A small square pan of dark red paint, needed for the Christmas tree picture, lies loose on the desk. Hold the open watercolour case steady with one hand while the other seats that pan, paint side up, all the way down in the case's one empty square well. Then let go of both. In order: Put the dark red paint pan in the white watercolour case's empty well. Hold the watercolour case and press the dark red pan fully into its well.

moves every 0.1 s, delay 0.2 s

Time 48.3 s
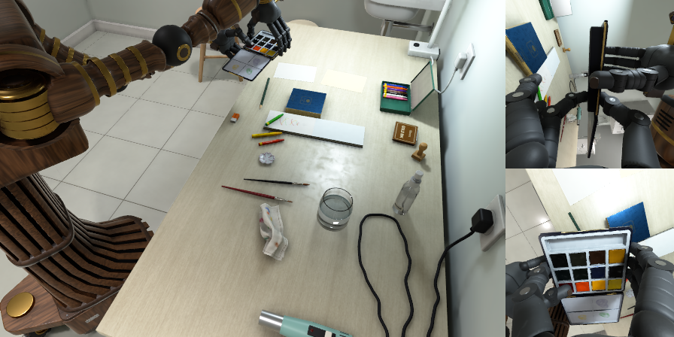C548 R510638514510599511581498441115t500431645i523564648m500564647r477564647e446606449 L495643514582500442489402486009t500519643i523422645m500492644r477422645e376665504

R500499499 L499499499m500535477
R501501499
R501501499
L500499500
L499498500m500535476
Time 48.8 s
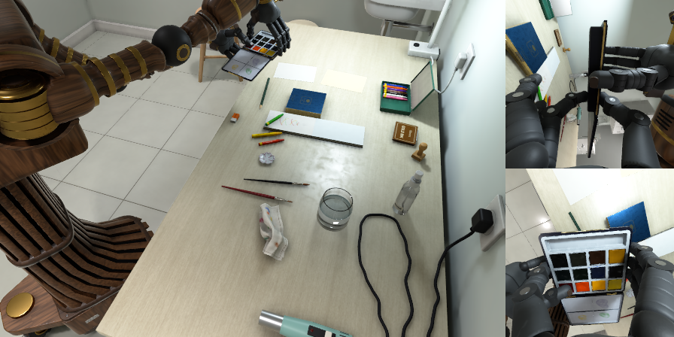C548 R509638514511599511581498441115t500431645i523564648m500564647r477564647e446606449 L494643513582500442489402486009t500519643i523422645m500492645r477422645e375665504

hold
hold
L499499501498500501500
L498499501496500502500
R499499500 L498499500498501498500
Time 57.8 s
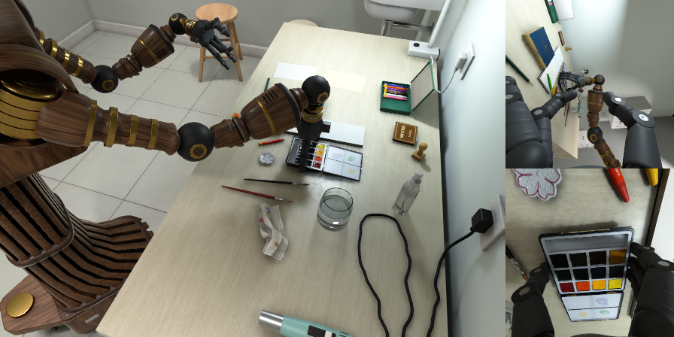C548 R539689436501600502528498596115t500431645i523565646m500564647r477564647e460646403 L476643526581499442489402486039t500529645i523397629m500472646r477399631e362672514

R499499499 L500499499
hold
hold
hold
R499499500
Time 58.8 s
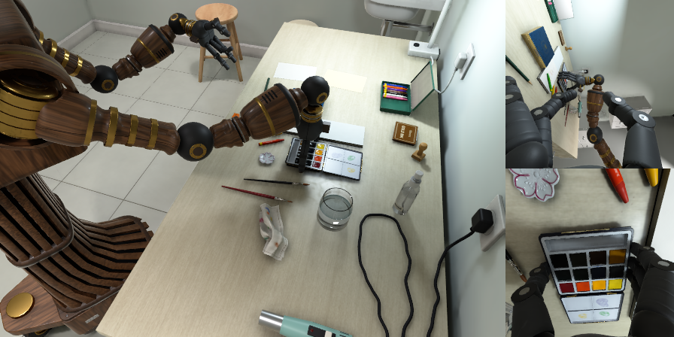C548 R538690437501600502528498596115t500431645i523565646m500564647r477564647e460646404 L476643526581499442489402486039t500529645i523397629m500472646r477399631e362672513

R499500499t500510503i500496501m500493502r500495501
Rt500502500i500499500m500499500r500499500
Rt500499500i500501500m500501500r500501500
R500499501t500498500i500503500m500502500r500502500
Rt500497500i500504500m500504500r500504500
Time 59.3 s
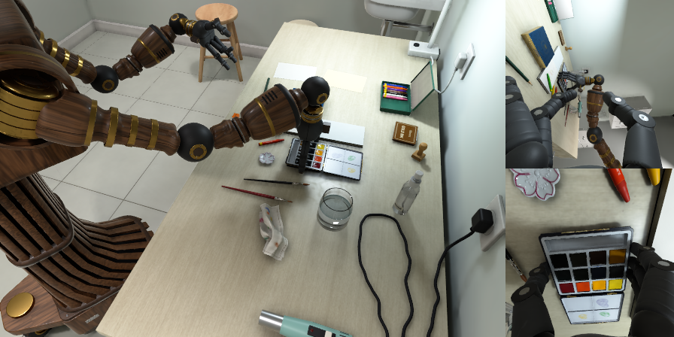C548 R538690437501600502528498596118t500430644i523565646m500565647r477565647e460647403 L476643526581499442489402486039t500529645i523397629m500472646r477399631e362672513

R499499500t500495500i500507500m500506500r500506500 L498499500
Rm500506500r500506500 L499499500
L500500501
Rt500500501 L500500501
hold
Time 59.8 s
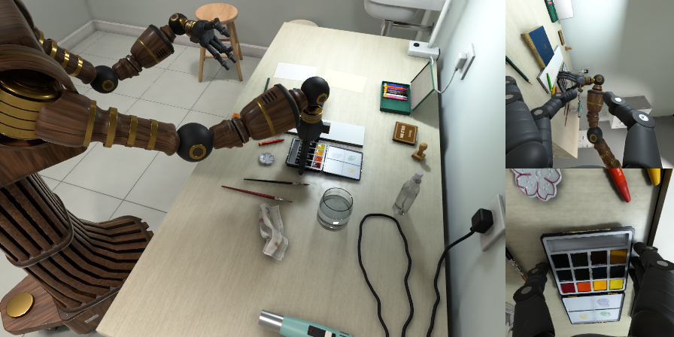C548 R538690436501600502528498596126t500425644i523573646m500573647r477573647e460646403 L476643526581499442489402486039t500529645i523397629m500472646r477399631e362672513

hold
hold
hold
R499499499
R499495498
R499487498
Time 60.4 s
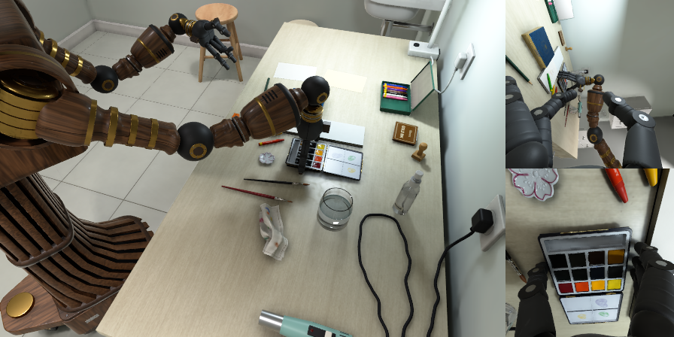C548 R538690437501600502528498596126t500425645i523573646m500573647r477574647e460646404 L476643526581499442489402486039t500529645i523397629m500472646r477399631e362672513

R498479499500500497500
R495472500500500492500
R492468499501500488500
R490467499501500486500
R490470498501500487500
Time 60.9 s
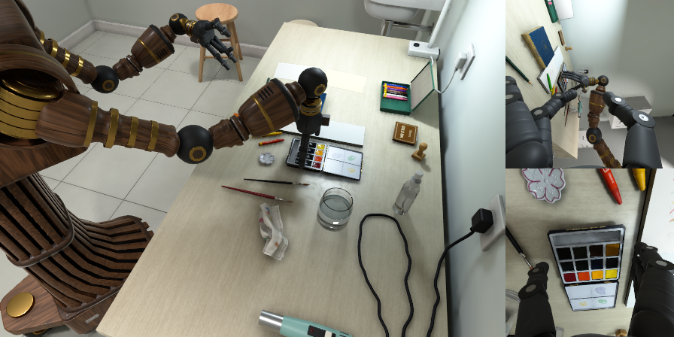C548 R538681437507600502528496596126t500425645i523573646m500573647r477573647e459649402 L476643526581499442489402486039t500529645i523397629m500472646r477399631e362672513

R493477499501500490500 L500499500
R497486499500500494500 L502501501
hold
L500499499
R500499500
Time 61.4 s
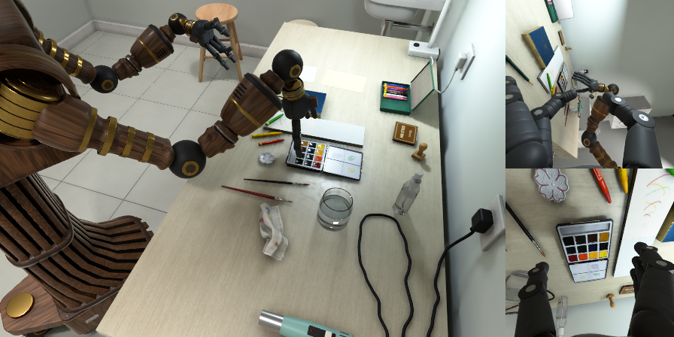C548 R534667436528596504526489596126t500425645i523573646m500573647r477573647e454656398 L476643526581499442489402486039t500529645i523397629m500472646r477399631e362672513

hold
hold
R499500501 L499500501
hold
hold
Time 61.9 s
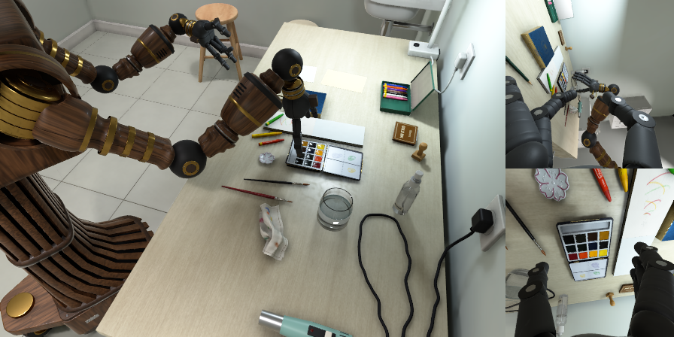C548 R534667436527596504526489596126t500425645i523573646m500573647r477573647e455656398 L476643526581499442489402486039t500529645i523397629m500472646r477399631e362672513

hold
hold
hold
R500499501
L500500501
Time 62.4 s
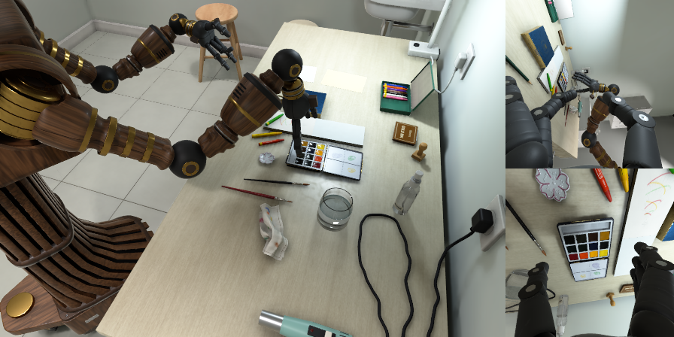C548 R534667436527596504526489596126t500425645i523573646m500573647r477573647e454656398 L476643526581499441489402486039t500529645i523397629m500472646r477399631e362672513

R500500501 L500500500
hold
hold
hold
hold
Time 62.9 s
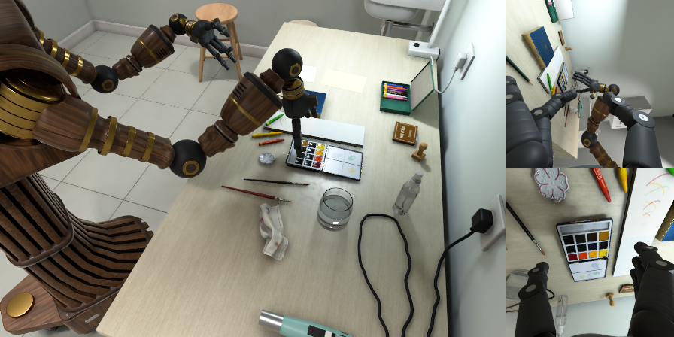C548 R534667436527596504526489596126t500425645i523573646m500573647r477573647e455656398 L476643526581499442489402486039t500529645i523397629m500472646r477399631e362672513

hold
hold
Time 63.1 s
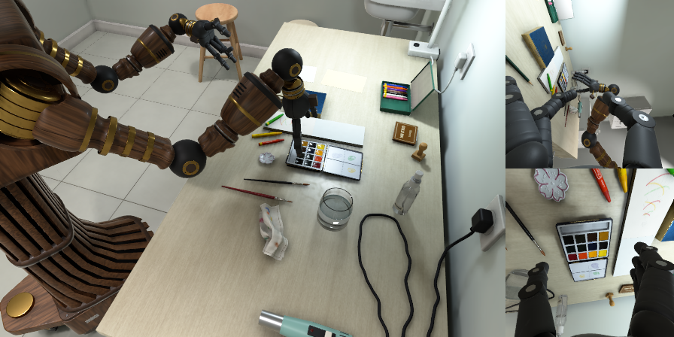C548 R534667437527596504526489596126t500425645i523573646m500573647r477573647e455656398 L476643526581499442489402486039t500529645i523397629m500472646r477399631e362672513

hold
hold
hold
R499498498 L499498498
hold
R501500498
hold
hold
hold
hold
L499500500
R499500501
hold
hold
R499499500 L499499500
hold
R500500501
L500500501
R500499501
L499499499
hold
hold
hold
R500500498
hold
hold
hold
L499499499
R499499500
R500500499
hold
hold
hold
L499499500
hold
hold
hold
R499499500 L498499500
hold
hold
hold
R500499501
hold
L499499500
hold
L500499499
hold
hold
hold
hold
hold
L500500499
hold
hold
R500499500 L499499500
R501500499 L501500500
hold
hold
hold
hold
hold
R500500501
hold
hold
R499499500
hold
L500499499
R500499500
R500500501 L500500502
hold
L499499500
hold
hold
hold
L500500499
hold
R500499499
hold
hold
R499499500
R500500499
L501500500
hold
hold
hold
hold
R500500500
hold
R499499501
hold
R500499500 L500500500
R500500501 L500500502
R500500501
hold
hold
hold
hold
L501500499
hold
hold
hold
hold
R500499500
hold
hold
R500500499 L501500499
L502500499
hold
hold
hold
hold
R500500500
R500500501 L499500501
hold
hold
hold
R499499500 L499499500
R500500501
R500500501
hold
hold
L500500500
L500500500
L500499499
L500499499
hold
hold
R499499500
R501500499 L501500499
R501500499
done
